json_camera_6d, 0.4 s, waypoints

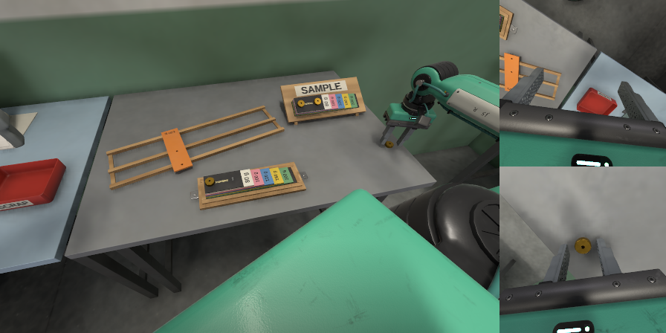R 453 -82 700, 1 64 77, -99 -12 11, 40. L -355 -13 262, 0 64 77, -83 43 -36, 110. Base. Camera 512, 0 -64 -77
{"right": {"position": [0.453, -0.082, 0.700], "rotation": [-0.167, 0.756, -0.633, -0.986, -0.124, 0.111], "gripper": 0.040}, "left": {"position": [-0.355, -0.013, 0.262], "rotation": [0.559, 0.638, -0.529, -0.829, 0.429, -0.358], "gripper": 0.110}, "base": [0.000, 0.000, 0.000]}

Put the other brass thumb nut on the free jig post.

{"right": {"position": [0.452, -0.076, 0.708], "rotation": [-0.167, 0.757, -0.632, -0.986, -0.125, 0.111], "gripper": 0.040}, "left": {"position": [-0.355, -0.013, 0.261], "rotation": [0.559, 0.639, -0.529, -0.829, 0.430, -0.358], "gripper": 0.110}, "base": [0.000, 0.000, 0.000]}
